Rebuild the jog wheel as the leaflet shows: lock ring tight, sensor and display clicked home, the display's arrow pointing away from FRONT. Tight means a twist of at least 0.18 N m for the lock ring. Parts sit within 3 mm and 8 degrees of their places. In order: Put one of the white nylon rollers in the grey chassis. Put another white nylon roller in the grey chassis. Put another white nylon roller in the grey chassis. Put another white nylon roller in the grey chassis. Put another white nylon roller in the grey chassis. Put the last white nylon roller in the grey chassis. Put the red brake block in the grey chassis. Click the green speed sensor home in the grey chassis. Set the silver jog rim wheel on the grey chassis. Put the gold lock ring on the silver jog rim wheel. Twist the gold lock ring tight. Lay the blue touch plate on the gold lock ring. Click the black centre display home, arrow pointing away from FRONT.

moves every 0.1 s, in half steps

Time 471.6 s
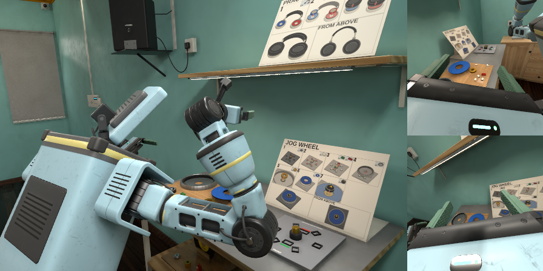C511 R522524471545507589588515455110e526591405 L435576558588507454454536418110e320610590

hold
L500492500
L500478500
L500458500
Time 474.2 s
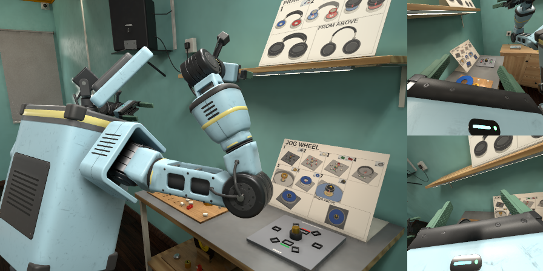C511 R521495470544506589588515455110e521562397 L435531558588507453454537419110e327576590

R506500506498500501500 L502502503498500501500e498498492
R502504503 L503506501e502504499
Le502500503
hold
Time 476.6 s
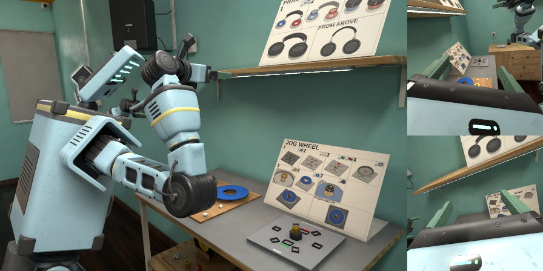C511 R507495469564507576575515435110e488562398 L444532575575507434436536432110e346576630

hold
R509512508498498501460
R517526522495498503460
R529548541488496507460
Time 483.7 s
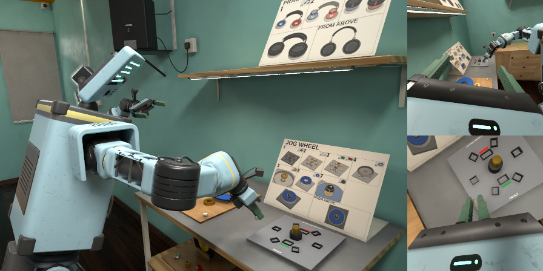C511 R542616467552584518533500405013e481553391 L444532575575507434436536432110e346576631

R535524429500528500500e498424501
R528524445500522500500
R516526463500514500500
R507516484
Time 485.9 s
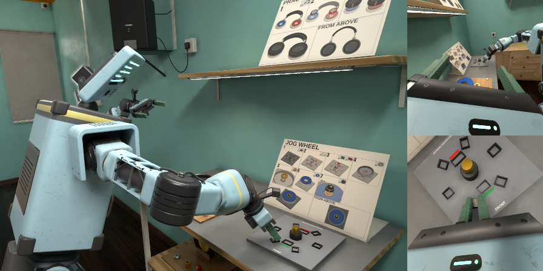C511 R553628457554583511519500402013e481561391 L444532575575507434436536432110e346576631

hold
hold
hold
R500496500
R500488500
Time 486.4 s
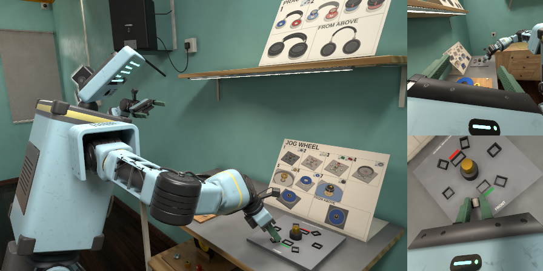C511 R553628457554583510519500402021e481561391 L444532575575507434436536432110e346576631

R500476504
R498468513500498500500
R491468536500496500500
R484472560500492500500
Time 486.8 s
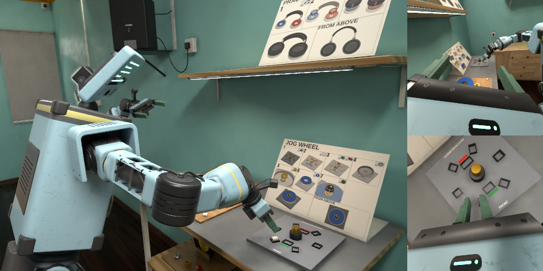C511 R551621463554583512521500402021e481561391 L444532575575507434436536432110e346576631

R475478581500490500500
R466478596500486500509
R456482599500486500500
R449484596501486497500
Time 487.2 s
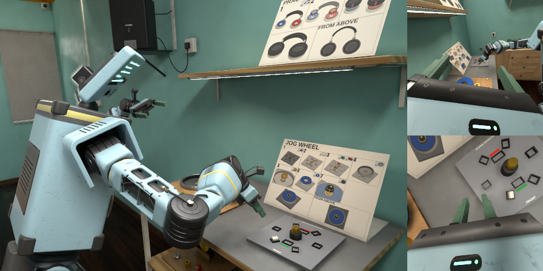C511 R544617482552583517531500405030e484580401 L444532575575507434436536432110e346576631

R443488593502486499500
R439488591500486500500
R437490587500486500500
R433492587502486499500
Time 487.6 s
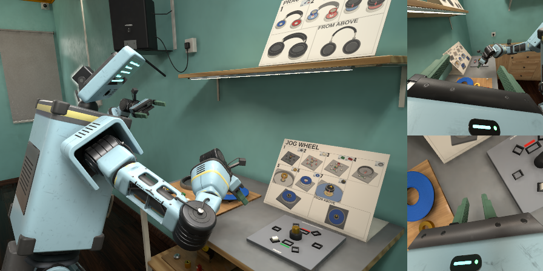C511 R530615502551583522541500409030e488591415 L444532575575507434436536432110e346576631

R431494584502486499500
R428494583500486500500
R427494582500486500500e513520578
R425494583500486500500e522494570
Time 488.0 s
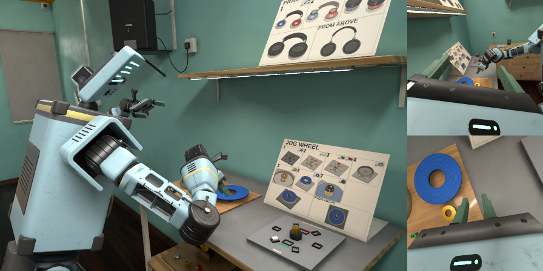C511 R515614520549583528550500413030e491598432 L444532575575507434436536432110e346576631

R426496580500486500500e530476568
R423498579502486499500e531470570
R420502577500486500500e528470576
R420498577500484500500e524464581
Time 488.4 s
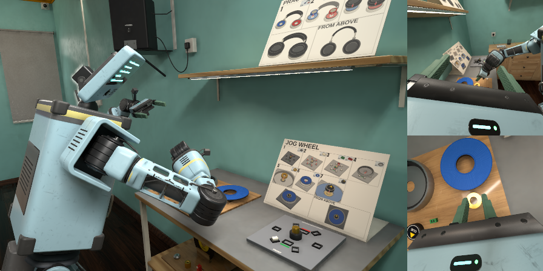C511 R499614537546582533558499419030e497592447 L444532575575507434436536432110e346576631

R421500576501484502500e519460584
R420502577501486502500e514456589
R419504575500486500500e502466591
R419504575502486499500e491474593
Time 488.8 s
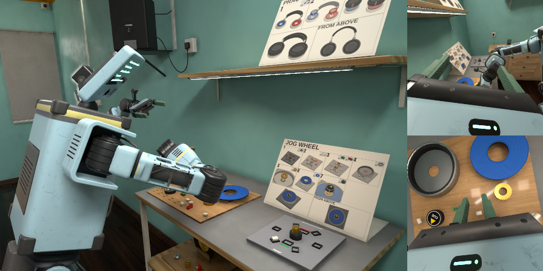C511 R481614553543582538567499425030e500584467 L444532575575507434436536432110e346576630

R418506573501484502500e483480591
R419506572501486502500e478476589
R419508572500486500500e472476588
R418510573502484499500e461488585
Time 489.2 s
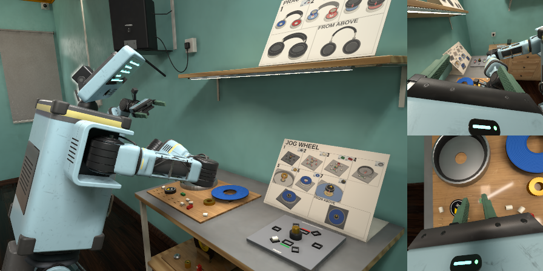C511 R464616569539582542574500433030e495579487 L444532575575507434436536432110e346576630

R420514574500486500500e453502578
R424514572501486502500
R430516566501486502500
R441518557502488499500
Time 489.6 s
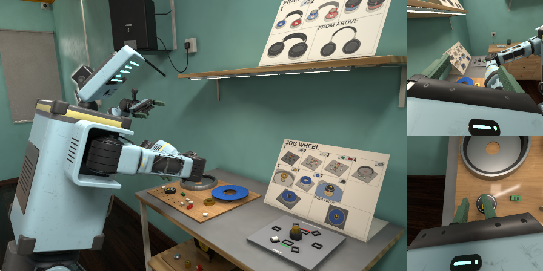C511 R449619584534582546580500440030e484580502 L444532575575507434436536432110e346576630

R456518544502492499500
R470516529500494500500
R487512514
R496508505
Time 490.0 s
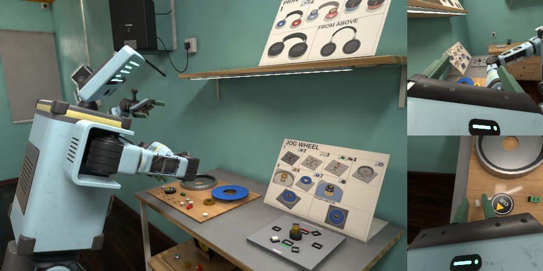C511 R444622589533582547582499443030e478581508 L444532575575507434436536432110e346576630

hold
R500502500
hold
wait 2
R502508499
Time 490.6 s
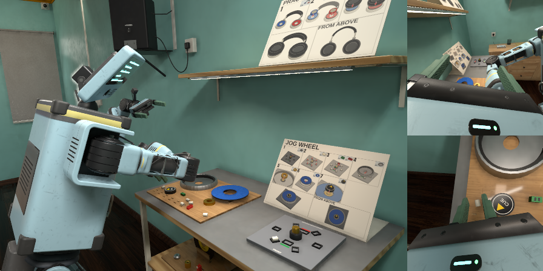C511 R444623589533582547582500443030e478581508 L444532575575507434436536432110e346576630

R502518499
R502528499502498499500
R500530500
R500524500
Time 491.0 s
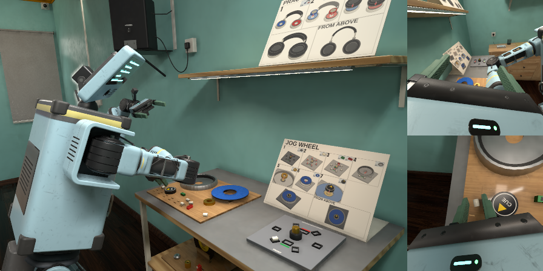C511 R444629589533582548583500444030e478584507 L444532575575507434436536432110e346576630

R500516500
hold
hold
hold
R500500500500500500470
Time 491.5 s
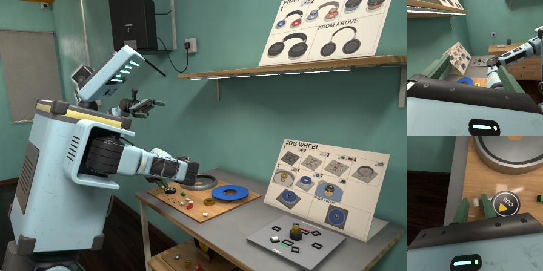C511 R444630589533581548583500444030e478585506 L444532575575507434436536432110e346576630

hold
hold
hold
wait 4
R500494500
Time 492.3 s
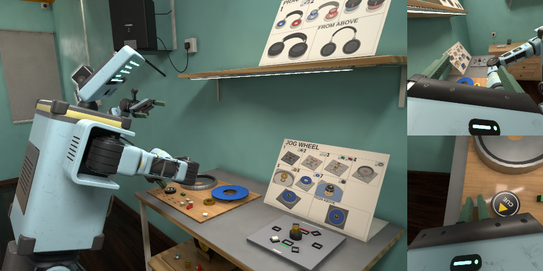C511 R444630589533581548583500444012e478585506 L444532575575507434436536432110e346576630

R500486500
R504474495
R512466489500502500500
R531460473500506500500
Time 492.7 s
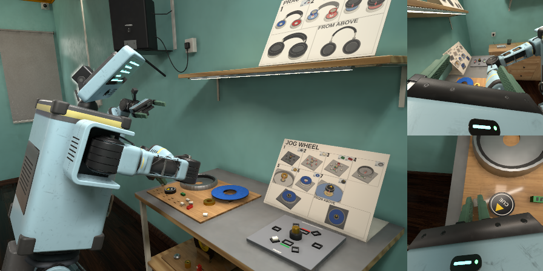C511 R445625588533581548583500444012e479583506 L444532575575507434436536432110e346576630

R551462457500510500500
R569464444500512500500e555478447
R578468434500512500500
R582472430500512500500
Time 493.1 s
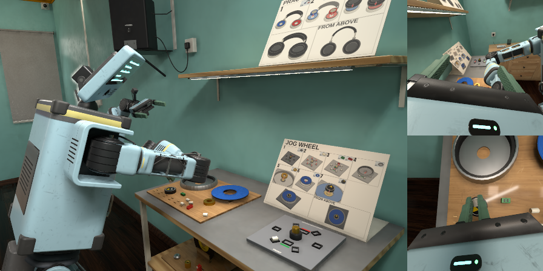C511 R458617577536581546578500437012e490579495 L444532575575507434436536432110e346576630

R583478429498514501500
R582482430497514499500
R583484429499514498500
R583488429500514500500e537482409
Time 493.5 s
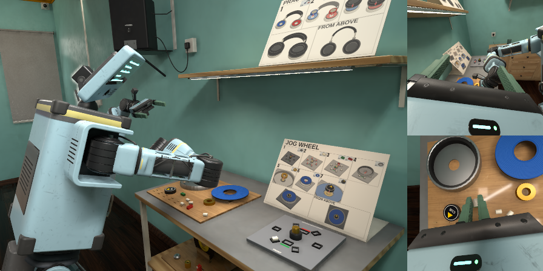C511 R475613561541581542571500430012e499576478 L444532575575507434436536432110e346576630

R585490428500514500500e534480407
R585490428500512500500e525482404
R582494427498512501500e517484405
R582494427500514500500e509482404
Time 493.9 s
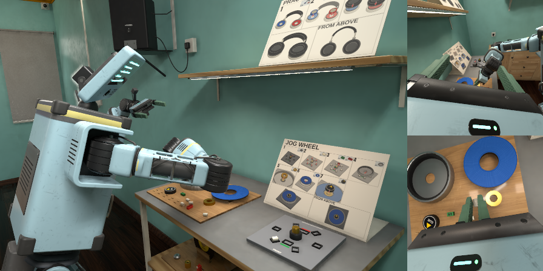C511 R493611545544582538565500424012e505572457 L444532575575507434436536432110e346576631

R584498426499514498500e503482406
R582500427499514498500e499484410
R582498427500514500500e495482411
R581502428500512500500e490482415
